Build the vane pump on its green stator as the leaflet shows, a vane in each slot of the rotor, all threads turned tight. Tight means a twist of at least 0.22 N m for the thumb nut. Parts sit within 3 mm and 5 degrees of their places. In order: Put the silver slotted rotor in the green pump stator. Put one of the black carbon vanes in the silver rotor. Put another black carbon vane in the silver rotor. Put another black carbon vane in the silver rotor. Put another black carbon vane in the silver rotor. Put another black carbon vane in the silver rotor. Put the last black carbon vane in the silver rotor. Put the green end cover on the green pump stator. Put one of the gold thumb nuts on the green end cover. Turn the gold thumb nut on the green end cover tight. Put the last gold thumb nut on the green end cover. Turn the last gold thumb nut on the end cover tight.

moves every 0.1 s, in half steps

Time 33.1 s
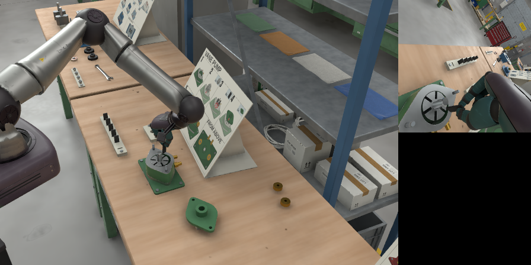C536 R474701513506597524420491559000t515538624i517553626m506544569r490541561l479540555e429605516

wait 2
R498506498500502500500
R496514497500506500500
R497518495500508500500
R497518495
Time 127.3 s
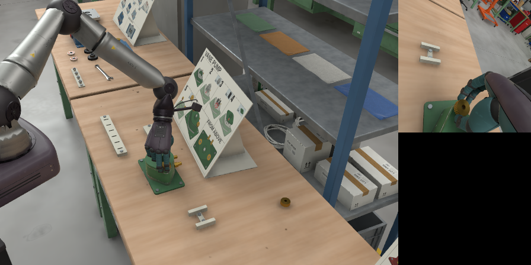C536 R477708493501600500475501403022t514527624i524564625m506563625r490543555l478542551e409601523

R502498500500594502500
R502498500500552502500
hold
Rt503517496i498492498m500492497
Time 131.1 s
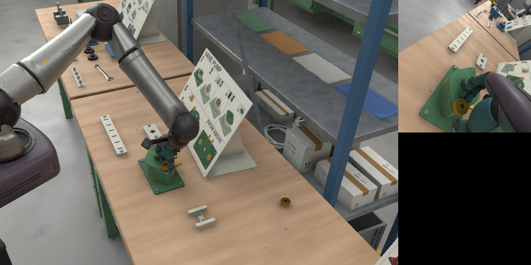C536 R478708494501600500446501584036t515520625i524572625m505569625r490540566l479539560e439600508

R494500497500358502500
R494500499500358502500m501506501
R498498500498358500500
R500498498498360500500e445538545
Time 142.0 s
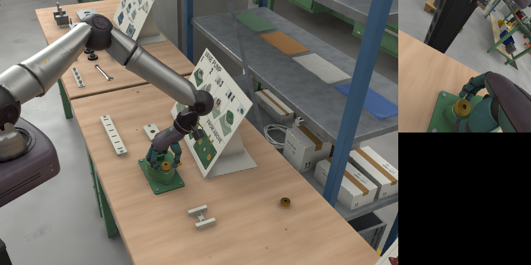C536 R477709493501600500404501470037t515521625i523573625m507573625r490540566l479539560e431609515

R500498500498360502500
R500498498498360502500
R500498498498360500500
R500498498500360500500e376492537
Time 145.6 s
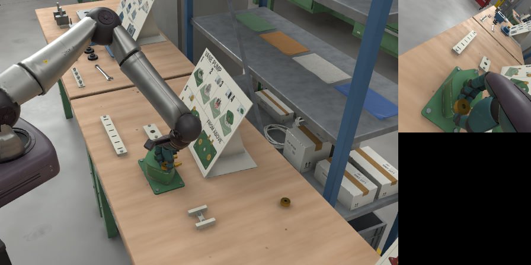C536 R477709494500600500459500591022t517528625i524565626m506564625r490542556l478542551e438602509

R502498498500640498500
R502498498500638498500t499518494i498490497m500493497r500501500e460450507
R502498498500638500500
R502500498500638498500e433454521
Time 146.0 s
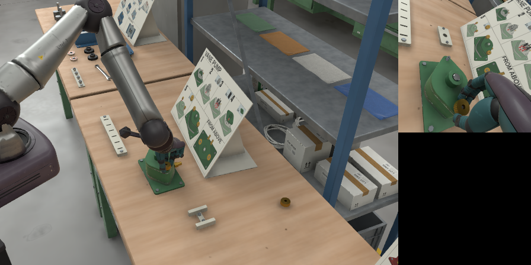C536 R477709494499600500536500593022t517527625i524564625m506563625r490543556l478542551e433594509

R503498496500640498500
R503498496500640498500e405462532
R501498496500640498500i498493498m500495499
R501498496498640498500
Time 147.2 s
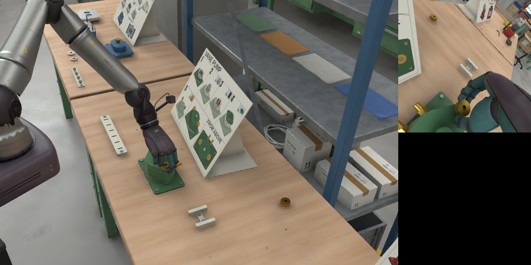C536 R477709493500600501561500421022t512527624i523563625m507564626r490543556l478542551e398593523

hold
Rt504520495m499493497
hold
Rt506530489i498487495m499487494r500500501l501499501
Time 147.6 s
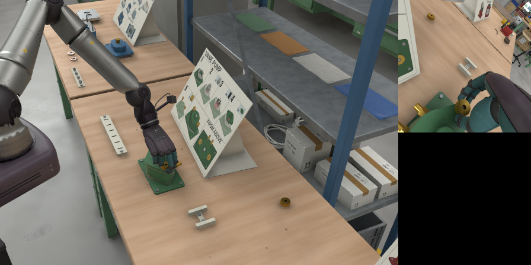C536 R477709494500600500560500420022t513527624i523564625m506565626r490543556l478542551e397594523

Rt508543479i497479492m499480490
Rt508545477i497477491m499478489
Rt508546476i496477490r500500499
R501498496500504500500i496477490
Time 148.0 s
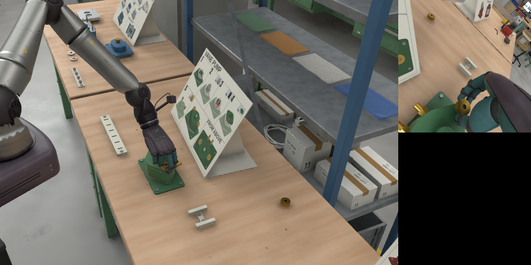C536 R477709494500600501560500420020t513529624i522564625m505564625r490543557l479541551e397594523

R500498498500510500500m500478489l500501499
R500498498500518500500
R502498500500520500500
R504498501500524500500
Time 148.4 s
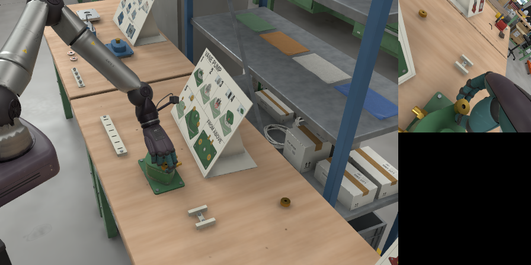C536 R477709493500600500552500415020t513529624i527562625m510564625r490543556l478542551e398595524

R504498501500526500500
R502498500500532500500t510545476
R502498500500538500500
R500498498500544500500t514545476m495476488
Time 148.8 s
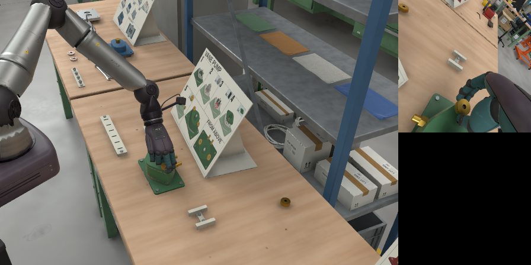C536 R477709494500600500535500406019t510529624i527562625m510566625r490543556l478542551e399597524

R500498498500546500500
R500498498500548502500
R500498498502548502500t515545476i493478490m497475487
R500498498502548500500
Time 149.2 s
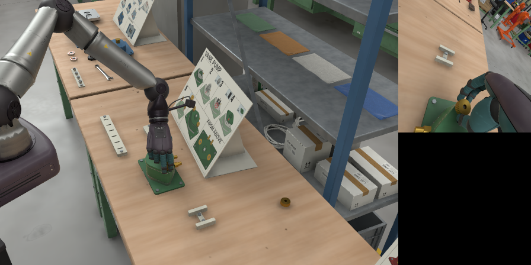C536 R477709494500600500509500400020t511529624i523563625m504565625r490543556l478542551e404600524

R498498498502548500500
R496498497500544500500t516546475i499476490m503477488
R496498497500542502500
R500498498500540500500i498474489m505482491
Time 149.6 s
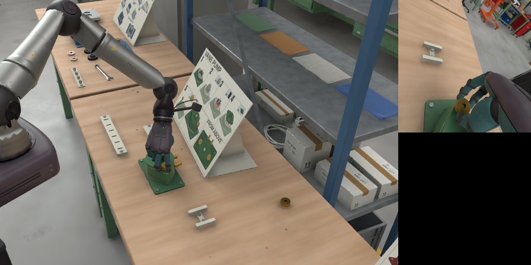C536 R477709494500600500485500401016t512530624i527564625m499560623r490543556l478542551e409602524

R503498496500540500500t514544475i494473488
R503498494500532500500t514543476i491472487
hold
R507498495502510500500
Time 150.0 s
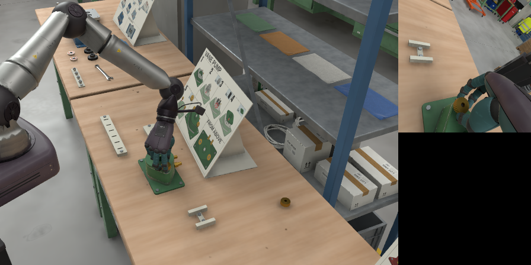C536 R476709494500600499470499405016t512531624i526566626m503559623r490543556l478542551e413603523

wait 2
Ri493469486m502485492
Rt512534485i494476490m502488493
R507498493500500498500t504512497i498492498m501496499
Rt500499500i501501500m500501500
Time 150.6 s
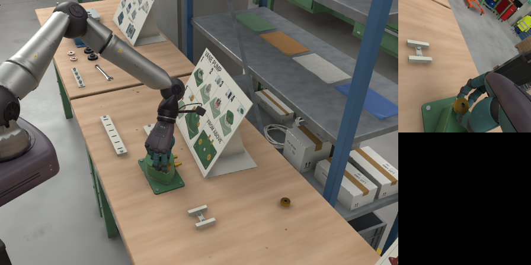C536 R476709494499600500468500405018t511530624i526566626m503560624r490543556l478542551e413603522

Rt501497500i501503500m499502500
Rt501496500i500505500m499504500
Rt503490500i499510500m501512501r500498503l500498504
Rt504490500i498505500m502514501r500497504l500499503
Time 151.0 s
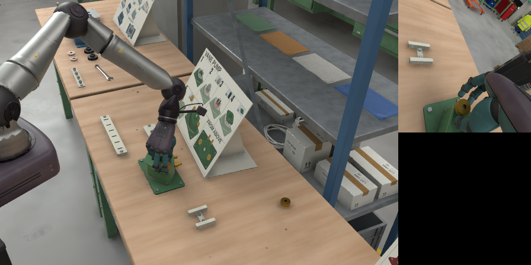C536 R477709494500600500468500405030t512524624i526572626m502566625r490542557l478541551e414603522

Rt503495500i498501499m504510500r500498506l501498506
Rt501500500m503502500l500499503
Rt500502500m502498500r500500502l500500503
Rr500500502l500500502
Rr500500502
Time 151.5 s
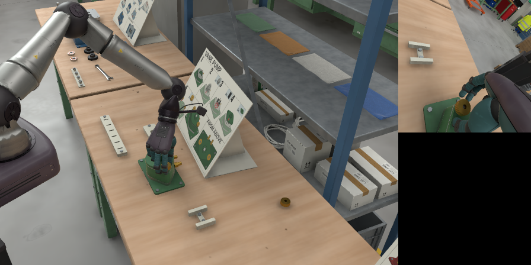C536 R477709494500600500468500405038t515520624i524573625m506574625r490540563l478540558e414603522

Rr500500502
Rr500500502l500500501
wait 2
R500500498500456500500t500496500i500504500m500504500
R500500498500412500500l501499501
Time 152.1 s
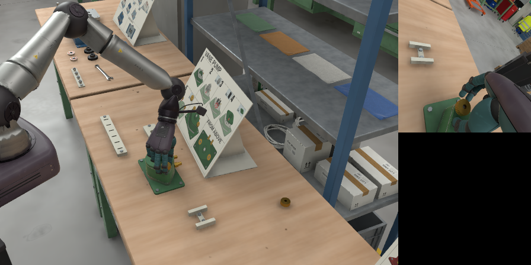C536 R477709494500600500473500404039t515520624i524574625m506574625r490540566l478540559e413603523

R498498500500376500500
R498498500500364500500t500498500
R498498500500360500500
R498498500498358500500
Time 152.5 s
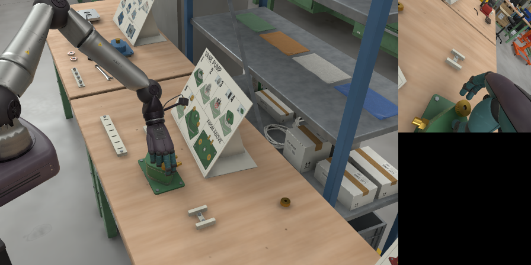C536 R477709494500600501543501410046t515516624i524577625m506577625r490540566l479539560e400596524

R498498500498358498500
R498498500500358498500
R498498500500358498500e563452464
R498498500500358500500e588466461
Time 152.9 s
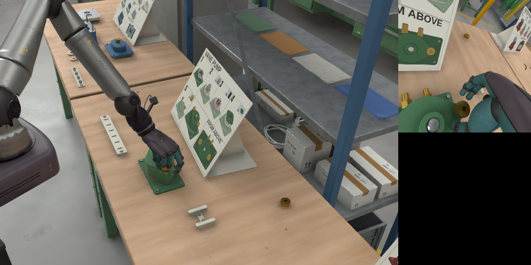C536 R478709493500600499595500468046t515516624i524577625m506577625r490540566l479539560e402587520

R496500501502358500500
R492496501502366502500e602496461
R492478499504402503500
R499460494
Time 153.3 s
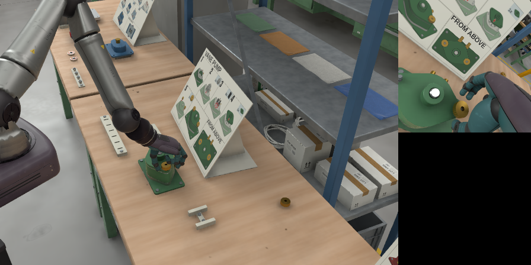C536 R478708494500600499592501540046t515516624i524577625m506577625r490540566l479539560e417584513

R526456480504478501500
R555464463
R584478448e571490454
R604486437e582504449
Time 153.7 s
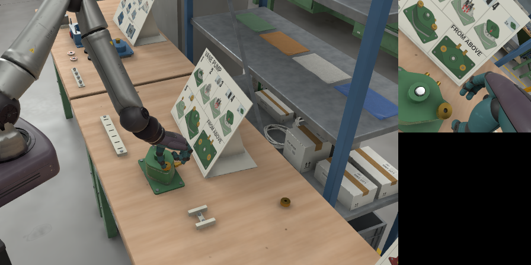C536 R485702489500600500587500549046t515516624i524577625m506577625r490540566l479539560e425579506

R611492432e586514448
R616496429e587520444
R619498434e585526444
R622502440e580534447
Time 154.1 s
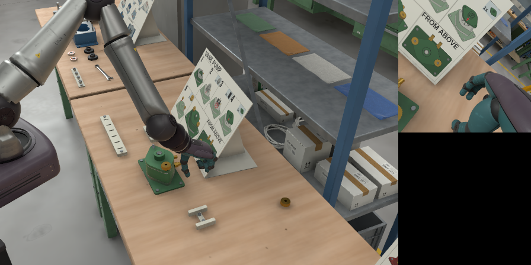C536 R504702478500600500587500549046t515516624i524577625m506577625r490540566l479539560e439582497

R624506451e574540450
R627510459e569548453
R629514470e566558457
R630518478
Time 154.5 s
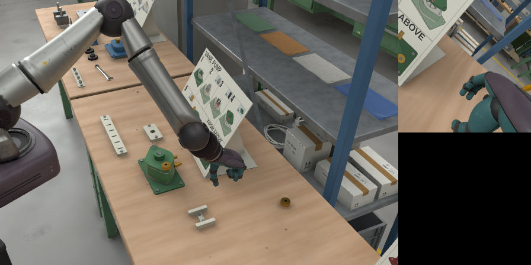C536 R525703471499600500587501549046t515516624i524577625m506577625r490540566l479539560e451589489

R630522488
R628526498
R629528504
R628528508
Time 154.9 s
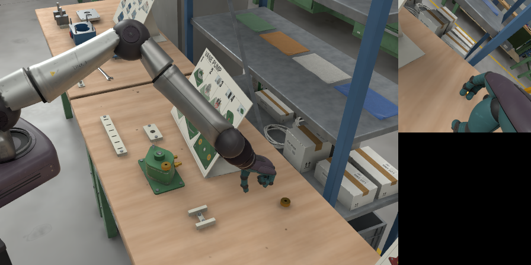C536 R546708470499600500587501549046t515516624i524577625m506577625r490540566l479539560e461602482

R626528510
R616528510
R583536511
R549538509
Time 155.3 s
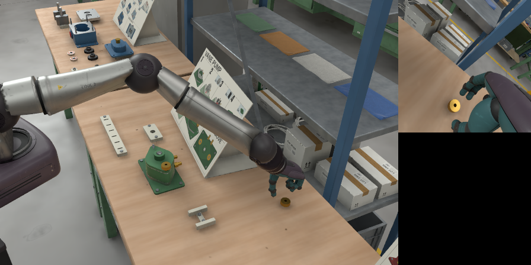C536 R566713471499600500587501549046t515516624i524577625m506577625r490540566l479539560e468620473

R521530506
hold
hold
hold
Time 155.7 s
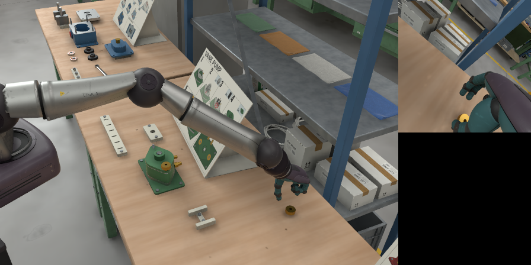C536 R569717471499600500587500549046t515516624i524577625m506577625r490540566l479539560e469626470

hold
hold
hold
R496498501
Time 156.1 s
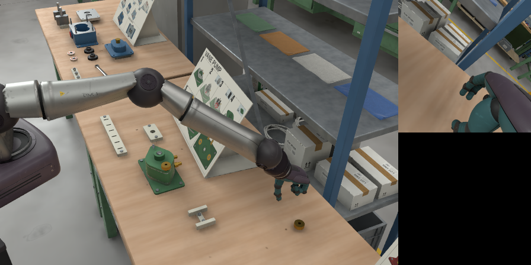C536 R569717471500600500587500549046t515516624i524577625m506577625r490540566l479539560e469626470

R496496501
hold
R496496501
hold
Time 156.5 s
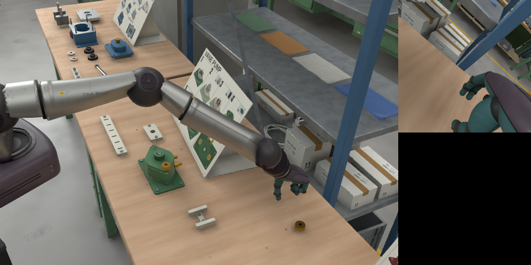C536 R569717472500600500587500549046t515516624i524577625m506577625r490540566l479539560e469626470

hold
hold
R503498482
R509496463
R515496436
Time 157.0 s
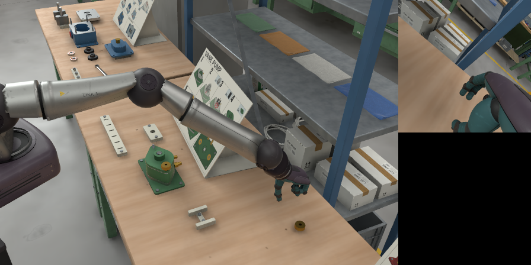C536 R570717470500600500587500549046t515516624i524577625m506577625r490540566l479539560e469626469

R520494420
R524492409
R524492409
R520494422
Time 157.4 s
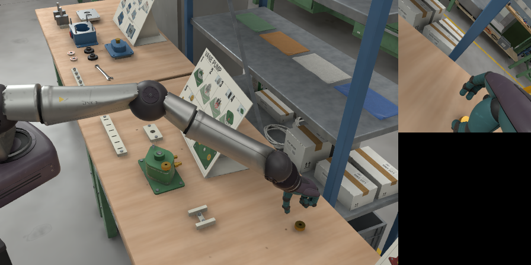C536 R574716456500600500587500549046t515516624i524577625m506577625r490540566l479539560e472630458

R512496441
R506496465
hold
R499496494
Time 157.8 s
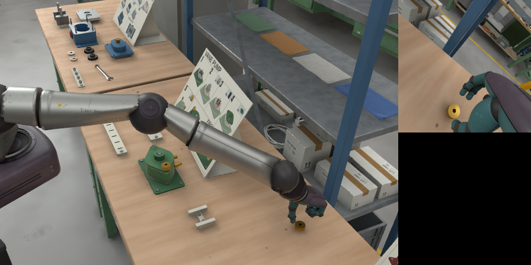C536 R575716448500600500587500549046t515516624i524577625m506577625r490540566l479539560e473633451

hold
hold
hold
R498518500
R496538501
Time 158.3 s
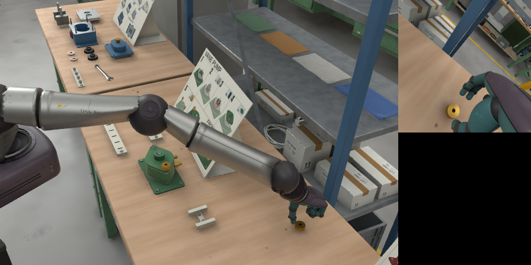C536 R576717448500600500587500549046t515516624i524577625m506577625r490540566l479539560e473633450

R496554499
R496552499
R498536500
hold
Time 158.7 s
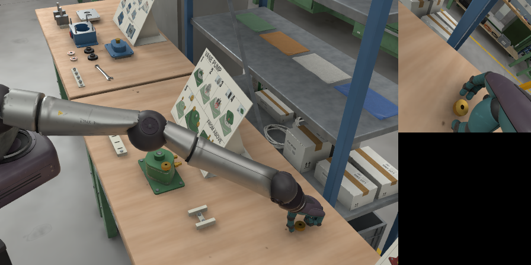C536 R576725448500600500587500549046t515516624i524577625m506577625r490540566l479539560e472641446

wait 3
R496498499
hold
hold
Rt500505500i499496500m500495500
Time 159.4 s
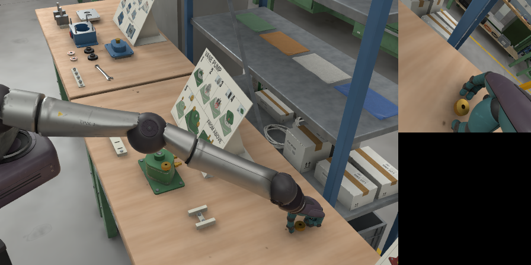C536 R576725448500600500587500549046t515516624i524577625m506577625r490540566l479539560e472643445

hold
Rt500505500i500496500
Rt500504500i500496500m501496500
Rt500503500i500496500m501496500
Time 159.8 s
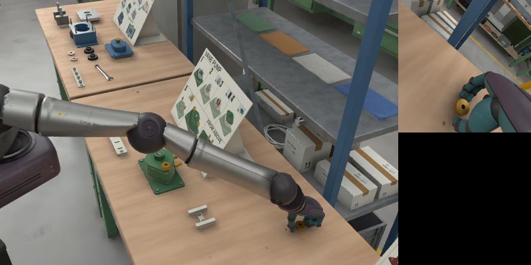C536 R576725448500600500587500549036t515521624i524573625m506572625r490540566l479539560e472643445

Rt500503500i500496500m500495500
Rt500503500i500496500m500495500
Rt500503500i500496500m500495500
Rt500504500i500496500m500495500
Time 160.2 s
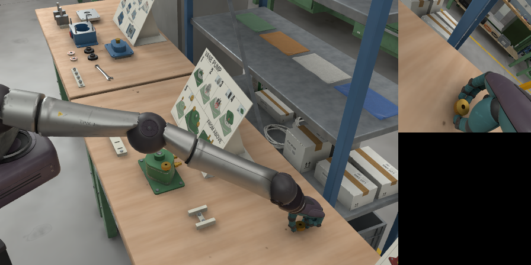C536 R576725448500600500587500549027t515525624i524567625m507566625r490540566l479539560e472642445

Rt500499500i500496500m500501500
Rt500502500i499500500m500499500
Rt500508498i500498499m500496498r500500499l500501499
Rt501512497i500497499m500494498r500500497l501500497
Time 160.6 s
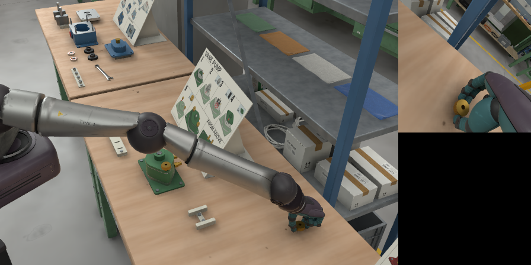C536 R576725448500600500587500549025t515525624i523566625m507565625r490540566l479539560e472642445

Rt500509498i500497499m500496498l501500497
R496486499t500509498i499496499m499495498r500500497l501500497
R496468501r500500497l500500497
R487450506r500500497
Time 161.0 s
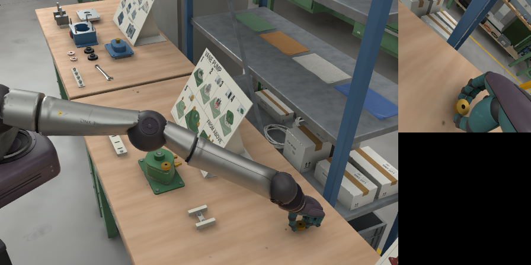C536 R576724448500600500587500549024t515526624i523565625m506565625r490540562l479539556e472641446

R468444511t501509498r500500497l500500498
R439446522t501510498m500494498r500500497l500501498
R409452533t501512497i499495499l500501498
R385456541t501513497i499494499m500493498r499501498l500501498
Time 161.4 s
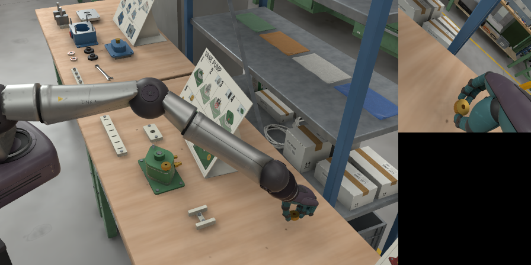C536 R568716451500600500587499548023t515527624i523566625m506565625r491540558l479540553e472623460

R370460546i499493498
R366460548t501513497r500501499l500501499
R365460550r500502499
R365460550
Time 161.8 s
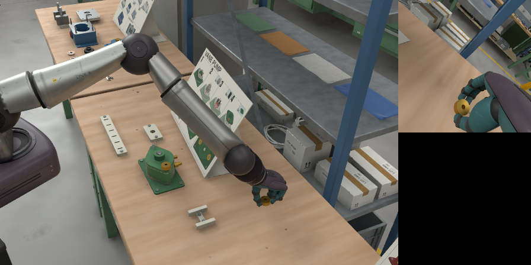C536 R548709459501600500587499549023t515527624i523565625m506564625r490541557l478541551e464603475

R367462552
R369464554
R370468560
R373472565e421434559
